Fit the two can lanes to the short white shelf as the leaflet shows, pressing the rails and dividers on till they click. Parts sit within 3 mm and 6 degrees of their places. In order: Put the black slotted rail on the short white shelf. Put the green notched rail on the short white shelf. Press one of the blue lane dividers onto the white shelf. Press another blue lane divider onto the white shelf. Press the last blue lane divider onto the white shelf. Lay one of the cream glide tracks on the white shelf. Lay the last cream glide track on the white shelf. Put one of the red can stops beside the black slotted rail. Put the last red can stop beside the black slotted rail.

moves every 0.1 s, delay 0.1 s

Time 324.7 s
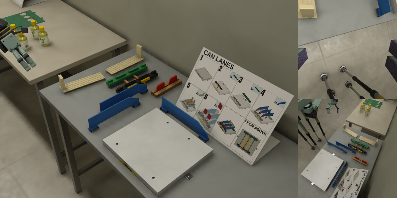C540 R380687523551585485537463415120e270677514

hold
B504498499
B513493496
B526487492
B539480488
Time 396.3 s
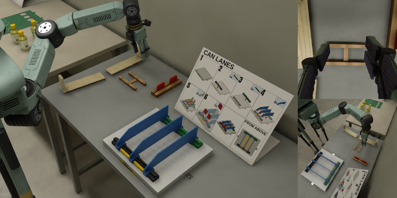C540 R492702577516598514566500425058e397666550

R498500555507500493500
R498501555507500493500
R498500556507500493500
R498500552507500493500
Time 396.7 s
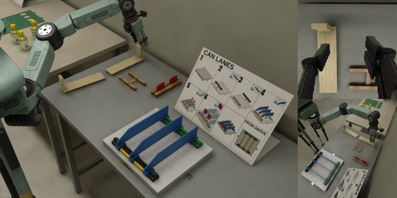C540 R490702601525594522566500425058e396670551

R499500543506500493500
R500500532505499495500
R501499517
hold
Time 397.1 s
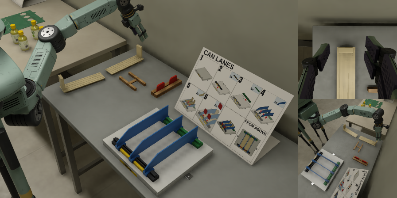C540 R490702618532590528566500425058e398673552

hold
hold
hold
hold
R500510500500501499500
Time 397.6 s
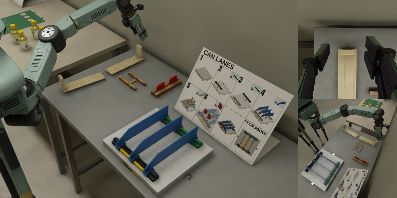C540 R490702618533590529566500425058e398673552

R500520500
R500527500
R501528499
R501528499
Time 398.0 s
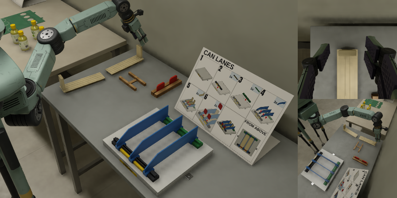C540 R490711618533590529566500425058e395677554

R500523500
R500518500
R500512500
R500506500
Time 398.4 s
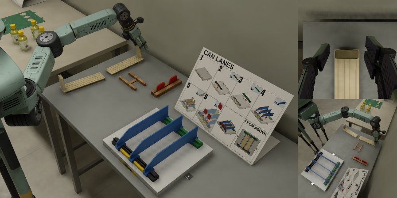C540 R490720618534590529566500425058e393681555

R500502500
hold
R500500500500500500467
hold
hold
